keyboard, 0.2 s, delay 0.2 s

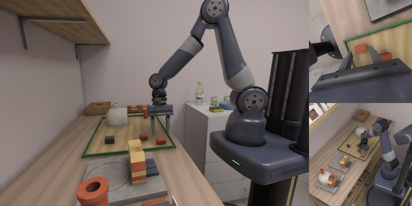R 25 272 619, 4 97 -23, -99 0 -17, 52. Base. Camera 335, 0 22 98, 100 1 0

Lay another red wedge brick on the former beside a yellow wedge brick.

> f1
